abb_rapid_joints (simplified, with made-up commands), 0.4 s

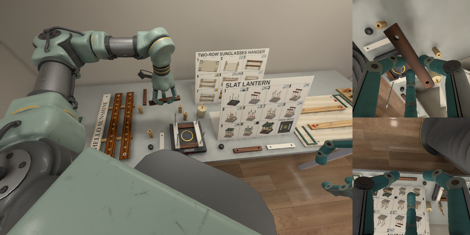R joints 106 63 -76 140 -109 127 122, 297 -266 1117, 0 0 -100, -7 100 0, 48, tips 0 -32 147, 28 16 147, -28 16 147. L joints 93 51 -91 117 -124 109 68, 440 245 999, 0 0 -100, 79 61 1, 24, tips 0 24 147, 16 -10 145, -14 -9 146. Torso joints 401. Base. Head 24 54. Camera 92 30 1426, 53 24 -81, 41 -91 0
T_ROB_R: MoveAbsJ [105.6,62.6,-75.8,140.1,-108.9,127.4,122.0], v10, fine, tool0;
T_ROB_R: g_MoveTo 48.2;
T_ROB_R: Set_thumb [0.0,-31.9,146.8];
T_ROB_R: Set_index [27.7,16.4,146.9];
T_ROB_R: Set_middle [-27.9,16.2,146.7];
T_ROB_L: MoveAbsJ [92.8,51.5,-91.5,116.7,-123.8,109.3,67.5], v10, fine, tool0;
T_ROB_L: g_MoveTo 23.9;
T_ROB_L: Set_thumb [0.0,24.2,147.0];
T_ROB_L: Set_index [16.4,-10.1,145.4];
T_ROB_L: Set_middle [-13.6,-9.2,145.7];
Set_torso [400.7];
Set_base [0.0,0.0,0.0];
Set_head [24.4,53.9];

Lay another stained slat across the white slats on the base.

T_ROB_R: MoveAbsJ [105.6,62.6,-75.7,140.2,-108.8,127.4,122.1], v10, fine, tool0;
T_ROB_R: Set_thumb [0.0,-32.7,147.4];
T_ROB_R: Set_index [28.0,16.5,147.0];
T_ROB_R: Set_middle [-27.9,16.3,147.0];
T_ROB_L: MoveAbsJ [92.5,36.1,-88.7,118.1,-123.6,111.4,76.9], v300, fine, tool0;
T_ROB_L: g_MoveTo 8.8;
T_ROB_L: Set_thumb [0.0,17.0,144.6];
T_ROB_L: Set_index [17.3,-6.8,145.1];
T_ROB_L: Set_middle [-13.3,-3.6,144.6];
Set_base [0.0,-0.1,0.0];
